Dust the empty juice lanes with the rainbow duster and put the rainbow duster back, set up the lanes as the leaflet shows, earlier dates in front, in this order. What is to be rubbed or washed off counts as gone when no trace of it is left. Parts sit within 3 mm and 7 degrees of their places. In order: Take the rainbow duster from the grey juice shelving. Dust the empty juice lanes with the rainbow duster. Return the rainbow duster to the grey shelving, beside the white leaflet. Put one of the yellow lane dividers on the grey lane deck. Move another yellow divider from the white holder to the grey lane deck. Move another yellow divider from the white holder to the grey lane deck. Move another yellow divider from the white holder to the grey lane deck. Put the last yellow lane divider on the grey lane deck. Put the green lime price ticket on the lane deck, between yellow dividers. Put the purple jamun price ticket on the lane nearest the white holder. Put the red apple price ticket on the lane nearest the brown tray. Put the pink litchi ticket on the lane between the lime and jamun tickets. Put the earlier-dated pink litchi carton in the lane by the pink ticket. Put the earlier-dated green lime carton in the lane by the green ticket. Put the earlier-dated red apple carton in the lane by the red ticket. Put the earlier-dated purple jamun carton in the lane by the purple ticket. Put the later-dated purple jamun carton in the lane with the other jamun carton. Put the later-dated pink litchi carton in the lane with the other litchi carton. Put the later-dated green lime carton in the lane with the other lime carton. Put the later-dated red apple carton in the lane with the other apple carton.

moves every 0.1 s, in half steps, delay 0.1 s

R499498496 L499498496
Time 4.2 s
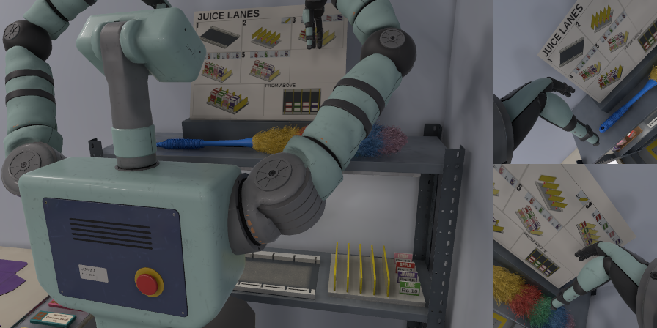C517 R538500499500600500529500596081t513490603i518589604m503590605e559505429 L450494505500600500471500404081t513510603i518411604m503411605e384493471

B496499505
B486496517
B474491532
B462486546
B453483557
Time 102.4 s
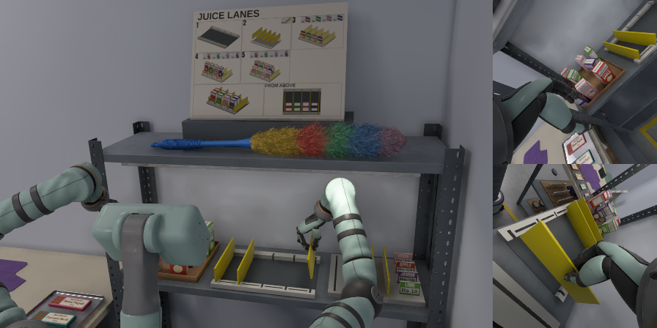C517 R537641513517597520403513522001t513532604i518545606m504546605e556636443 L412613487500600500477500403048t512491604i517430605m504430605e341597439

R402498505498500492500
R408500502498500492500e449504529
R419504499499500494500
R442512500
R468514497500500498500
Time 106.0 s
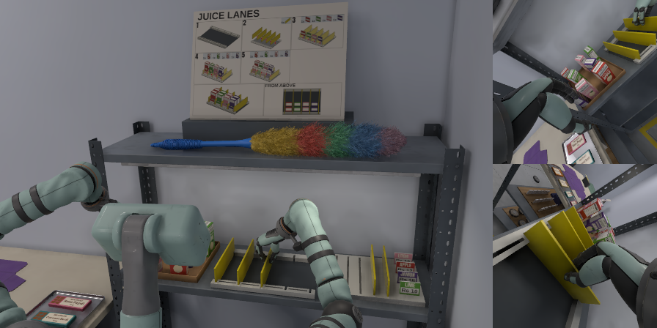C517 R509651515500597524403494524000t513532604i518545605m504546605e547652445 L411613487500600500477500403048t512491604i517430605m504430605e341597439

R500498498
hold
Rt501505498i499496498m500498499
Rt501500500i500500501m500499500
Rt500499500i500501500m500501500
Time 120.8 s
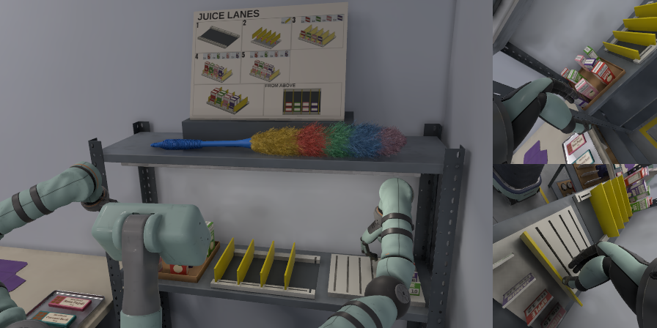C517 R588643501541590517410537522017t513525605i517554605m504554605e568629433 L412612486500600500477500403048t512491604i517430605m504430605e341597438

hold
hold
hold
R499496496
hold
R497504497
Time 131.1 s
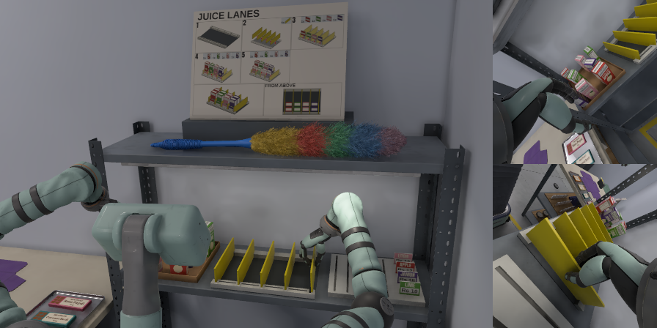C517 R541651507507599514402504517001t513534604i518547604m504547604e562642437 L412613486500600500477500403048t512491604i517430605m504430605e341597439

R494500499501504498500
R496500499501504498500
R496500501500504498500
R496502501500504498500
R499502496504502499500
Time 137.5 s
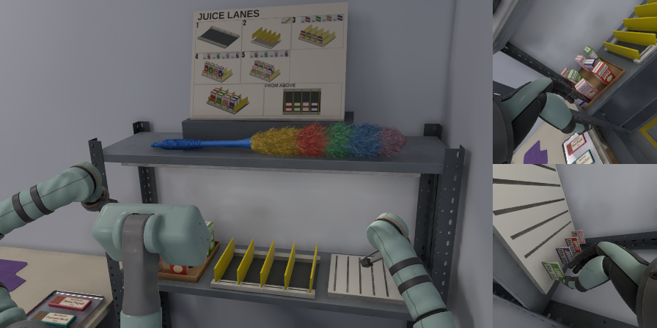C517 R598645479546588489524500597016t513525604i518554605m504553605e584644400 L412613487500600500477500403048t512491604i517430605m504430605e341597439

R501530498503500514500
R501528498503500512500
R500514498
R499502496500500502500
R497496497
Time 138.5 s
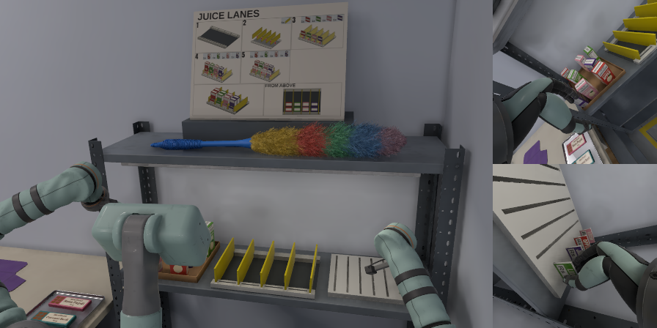C517 R598653479536593491524500597010t513528604i518550605m503550605e584648397 L412613487500600500477500403048t512491604i517430605m504430605e341597439

Ri500495500m500495500
Rt500504500i500494500m500495500
Rt500501500i500496500m500497500
Rt500504498i500497498m500500499
Rt501508497i499495497m500499498
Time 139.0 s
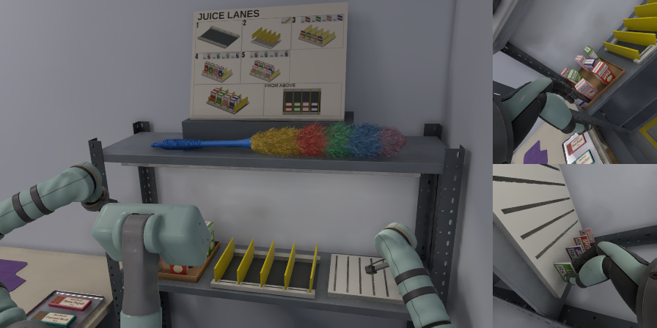C517 R599653479536593491524500597001t513531605i518545606m503545606e584648397 L412613487500600500477500403048t512491604i517430605m504430605e341597439

Rt501511496i499494497m500498498
hold
hold
R498480499i500493497
R496464499
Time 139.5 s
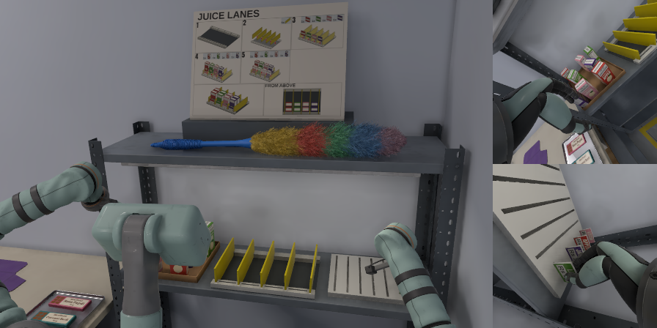C517 R599653479536593491524500597000t513532604i517545605m503545605e584648397 L412613487500600500477500403048t512491604i517430605m504430605e341597439

R484464504e497480523
R469472510498500500500e495482530
R451476512497500503500e495478530
R436478508495498505500e495474528
R416480502493498506500e495468528
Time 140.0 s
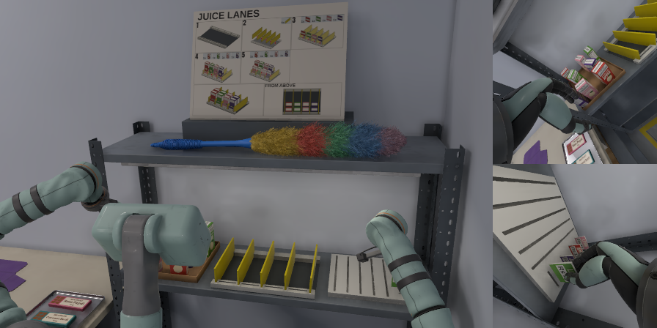C517 R592645481536593489524502597000t513532604i518544605m503545605e584642402 L412613487500600500477500403048t512491604i517430605m504430605e342597439

R403482499493498506500e493464531
R398486496494496508500e491464531
R395488493494496508500e488466534
R396490488494496508500e486468536
R396490488494496510500e483468539
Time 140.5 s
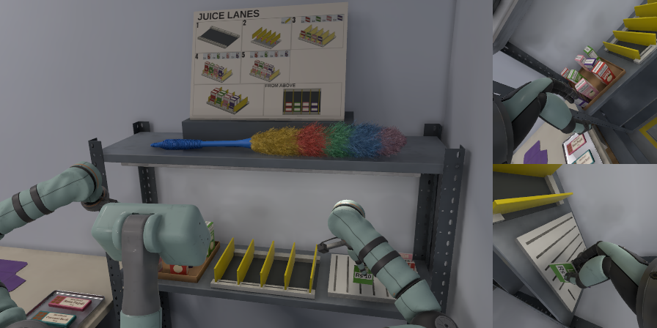C517 R566642481532594484521509597000t513532604i518544605m503545605e582632409 L412613487500600500477500403048t512491604i517430605m504430605e341597439

R397492490494496510500e478468545
R396492495496496507500e473470550
R397496501496498507500e463476561
R397496509496500507500e456472564
R397498515497500505500e446464567
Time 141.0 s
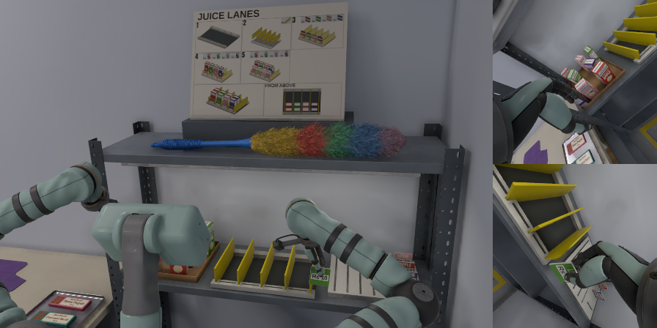C517 R538641480527594480518516597000t513532604i518544605m503545605e575623422 L412613487500600500477500403048t512491604i517430605m504430605e342597439

R396498520497500503500
R396498520497502503500
R397500517499504502500e428464559
R403502518498504500500e427470553
R416502517498504500500e428486549
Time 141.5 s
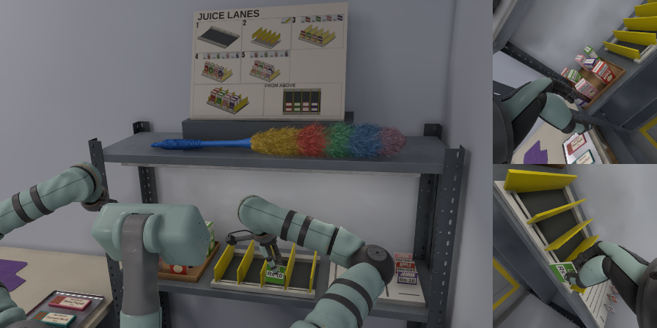C517 R509641485525594476520520596000t513532604i518544605m503545605e558611439 L411613487500600500477500403048t512491604i517430605m504430605e342597439

R434506518500504500500
R456512521500504500500
R482518527
R500522527
R506514515
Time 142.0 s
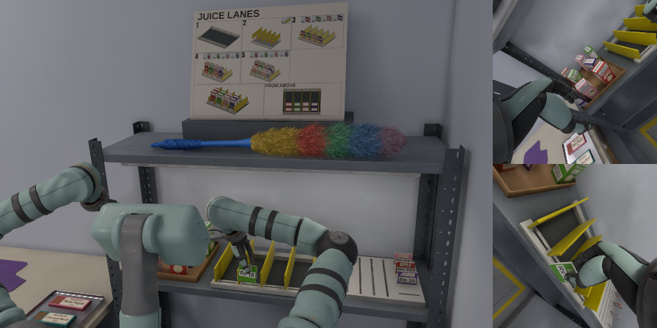C517 R494645492525593473524521595000t513532604i518544605m503545605e544610448 L411613487500600500477500403048t512491604i517430605m504430605e341597439

R503502503
hold
hold
hold
hold
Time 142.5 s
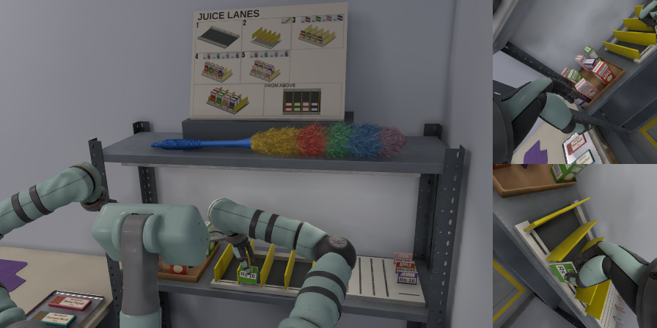C517 R494647494524593474523521595000t513532604i518544605m503545605e544613449 L411613486500600500477500403048t512491604i517430605m504430605e341597439

R504498499
hold
R503496497
hold
hold
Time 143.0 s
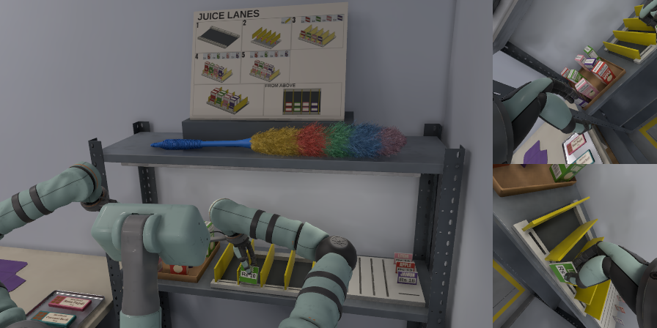C517 R495647495524593474523521595000t513532604i518544605m503545605e544613449 L411613487500600500477500403048t512491604i517430605m504430605e341597439

hold
R502502501502502500500
R503506505505502497500
R503508505505502497500
R503506505506502499500
R503504505504502499500
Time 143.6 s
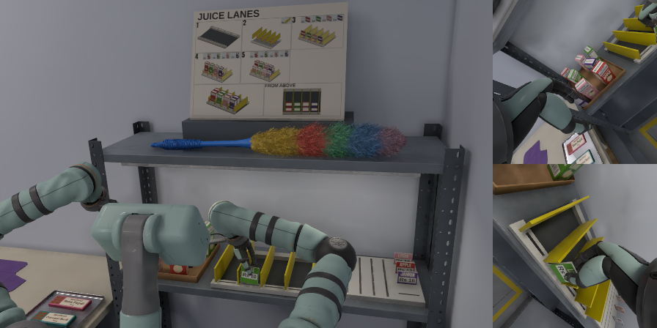C517 R495648496526594476525518595000t513532604i518544605m503545605e544614449 L411613487500600500477500403048t512491604i517430605m504430605e341597439

R503504503
R502504501
R502502500502500500500
R501502496507500496500e500516502
R502500491513500493500
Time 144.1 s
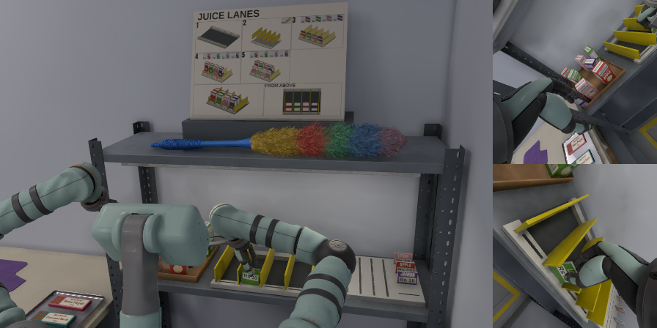C517 R496650497526594477526516595000t513532604i518544605m503545605e544616449 L411613487500600500477500403048t512491604i517430605m504430605e341597439

R501500487517498492500
R501500489517498492500
R498502492512500491500
R496506493508500490500
R495508495506500490500
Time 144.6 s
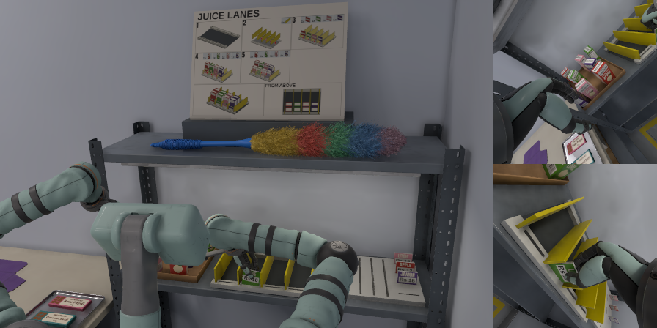C517 R496651496533594490526501597000t513532604i518544605m503545605e544616449 L411613487500600500477500403048t512491604i517430605m504430605e341597438

R495508495506500490500
R497504495
hold
hold
hold
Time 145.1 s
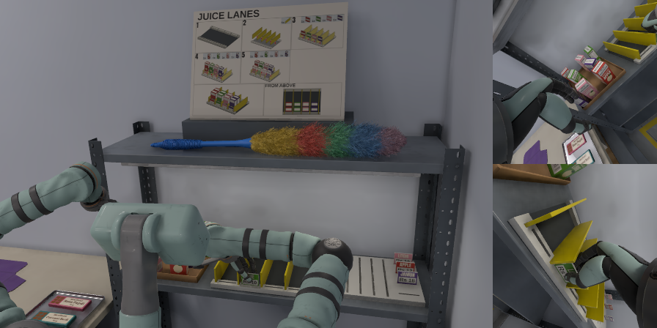C517 R495653495539592494526496597000t513532604i518544605m503545605e542615450 L411613487500600500477500403048t512491604i517430605m504430605e341597439

R501498498502500500500t501505499i499497499m500498500
Rt501500500i500500501m500499500
Rt500499500i500501500m500501500
Rt500498500i500501500m500502500
Rt500498500i500502499m500503500
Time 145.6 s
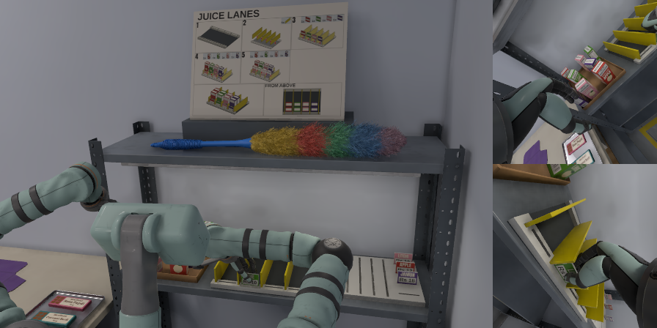C517 R495653496540592494526495597002t513531604i518545606m503546605e542615450 L411613487500600500477500403048t512491604i517430605m504430605e341597439

Rt500497500i500503500m500503500
Rt500494500i500508500m500506500
Rt500496500m500506500
hold
Rt500499500
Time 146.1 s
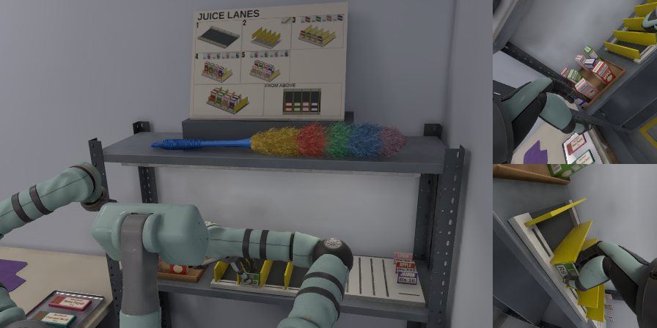C517 R495653496540592494526495597013t513526604i518551605m503552605e542615450 L411613487500600500477500403048t512491604i517430605m504430605e341597439

R501486498m501501500
R501468498
R508458498e501474494
R516460500e511470487
R530468503499498502500e523484484
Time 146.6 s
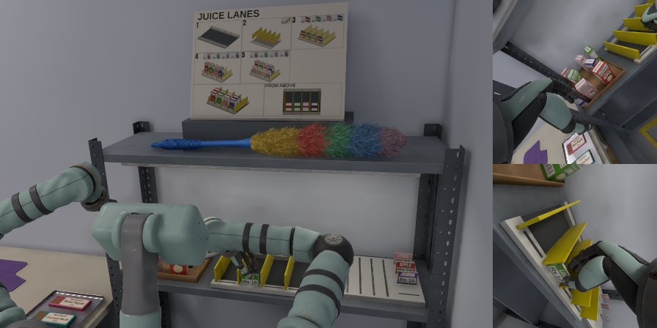C517 R496648496540592494526495597016t513525604i518554605m504554605e543610449 L411613487500600500477500403048t512491604i517430605m504430605e341597439

R542474504e533504484
R559480506499498502500
R574484509497498505500
R588488505497498503500
R597492503497498503500
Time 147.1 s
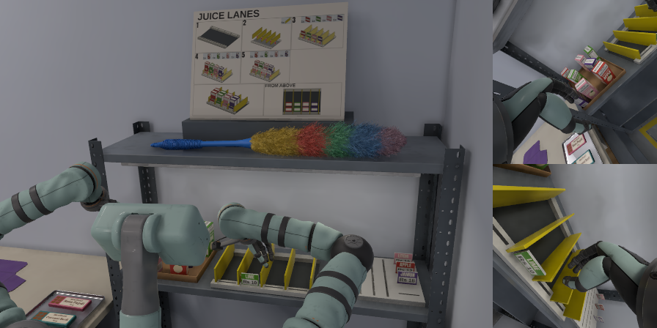C517 R509642498537593493524497597016t513525604i518554605m504554605e553610443 L411613487500600500477500403048t512491604i517430605m504430605e341597439

R603494501497498503500
R607496498e554534454
R606498497498500500500e547534456
R604500495e539530457
R603500493498502500500
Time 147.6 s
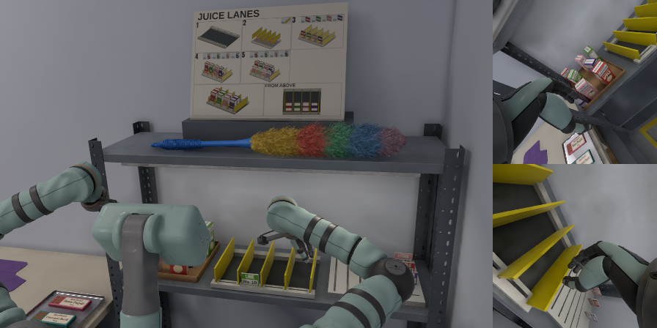C517 R538641499535593491522501597016t513525604i518554605m504554605e570618429 L411613487500600500477500403048t512491604i517430605m504430605e341597439

R603502491
R604502489
R604502489
R604502487
R605502484
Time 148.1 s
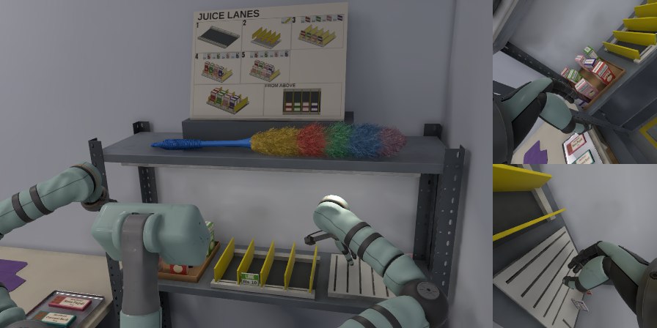C517 R567643497534593490523502597016t513525604i518554605m504554605e579621414 L412613487500600500477500403048t512491604i517430605m504430605e341597439

R603504483501500498500
R600506481
R588504482501502498500
R572502484503502495500
R547500489
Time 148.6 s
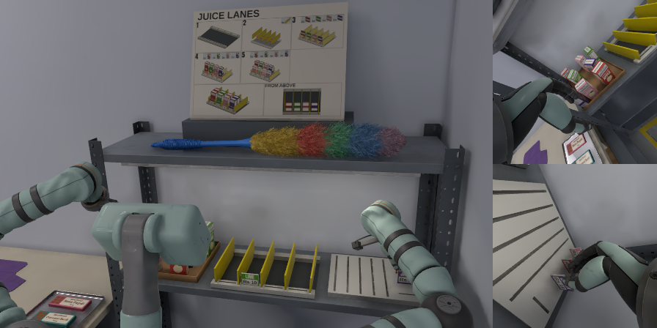C517 R596645493535593490524501597016t513525604i518554605m504554605e583620402 L412613486500600500477500403048t512491604i517430605m504430605e341597439

R517498494
hold
hold
hold
hold
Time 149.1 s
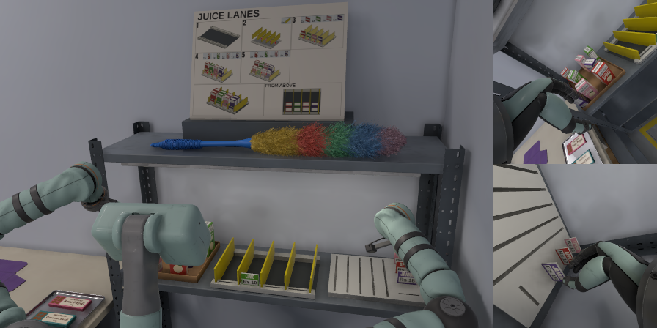C517 R602645491537593491524500597016t513525604i518554605m504554605e584619400 L412613487500600500477500403048t512491604i517430605m504430605e341597439

R495496497
hold
hold
hold
R497512497
R497528497
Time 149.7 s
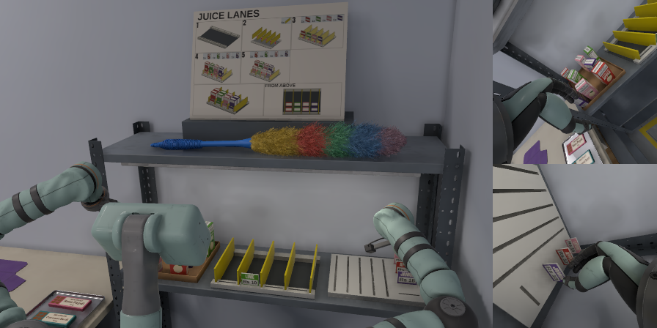C517 R601645491537593491524500597016t513525604i518554605m504554605e584619400 L412613487500600500477500403048t512491604i517430605m504430605e341597439

R500530498
R500528498
R500514498
hold
R497496497500498502500
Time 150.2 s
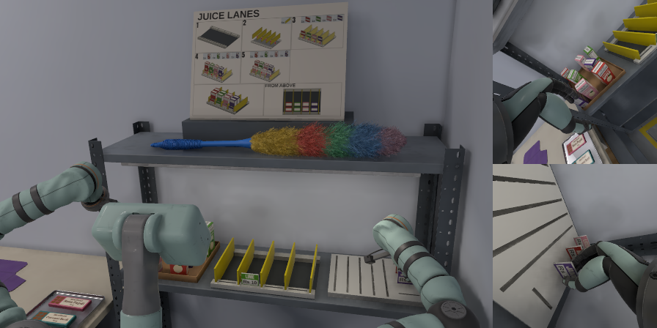C517 R601653491537593491524500597016t513525604i518554605m504554605e584621399 L412613487500600500477500403048t512491604i517430605m504430605e341597439

Rt500502500i500497500m500497500
R500496498500500500500t500504500i500494500m500495500
R500496498
Rt500504501i500494500m500495500
Rt500503500i500494500m500495500
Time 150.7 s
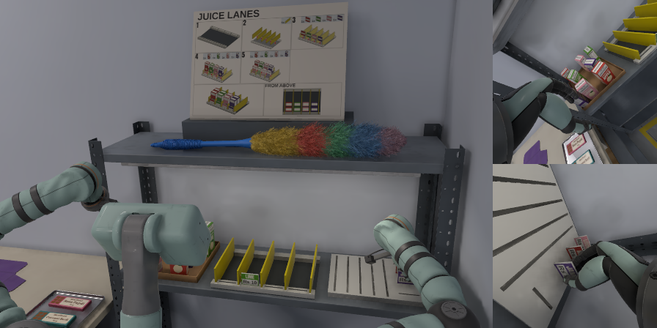C517 R601653491536593491523500597009t513528604i518549606m504550605e584621399 L412613487500600500477500403048t512491604i517430605m504430605e341597439

Rt500504500i500494500m500495500
Rt500505500m500495500
Rt500505500i499498499m500495500
Rt500503499i499495498m500499499
Rt501507497i499493497m500499498
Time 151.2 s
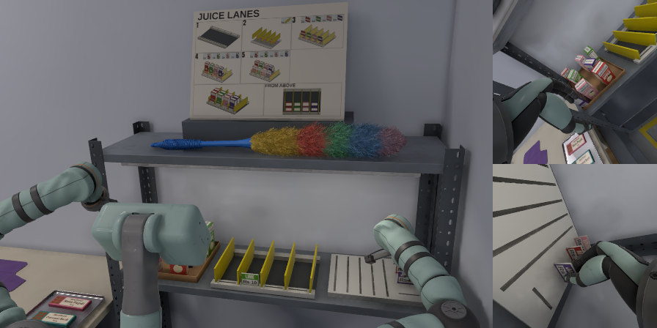C517 R601653491536593491523500597001t513531605i518545606m504545606e584621399 L412613487500600500477500403048t512491604i517430605m504430605e341597439

Rt501511495i499491496m500498497
Ri499493497
Rm500499499
Rm500499500
hold
R499492496
R497478497
R493462496
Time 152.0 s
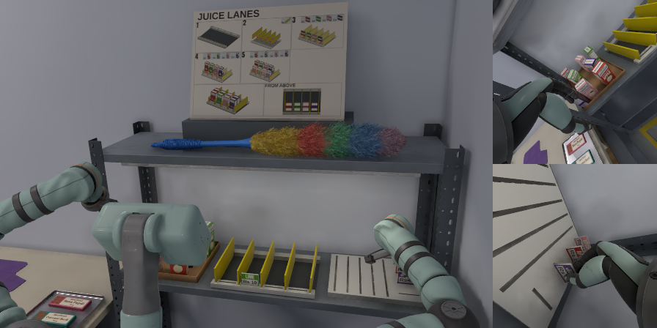C517 R601653492536593491523500597000t513531604i517543606m504544604e584621399 L412613487500600500477500403048t512491604i517430605m504430605e341597439

R480462495498500500500
R462468495496502501500
R438474493493502504500
R421478489491500504500
R407482482491500504500i500496498
